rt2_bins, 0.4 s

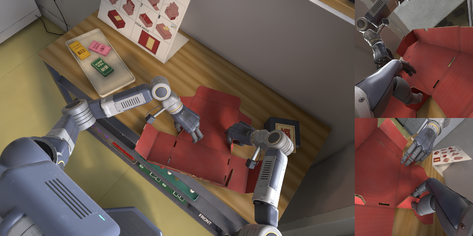R 619 -109 874, 9 5 -99, -1 100 5, 0, tips 9 41 122, 22 48 124, 7 55 125, -10 43 56, -22 42 51. L 525 41 873, 5 -13 -99, -8 99 -13, 60, tips 15 -9 124, 24 -84 125, 6 -84 125, -10 -40 66, -21 -39 59. Base. Camera 121 -151 1889, 38 23 -89, 65 -76 8

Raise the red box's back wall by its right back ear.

0 127 128 129 128 150 130 255 128 128 128 128 128 128 128 127 128 128 128 128 128 128 128 120 123 103 150 137 133 99 129 127 128 128 128 128 128 128 128 128 128 128 128 128 128 128 128 128
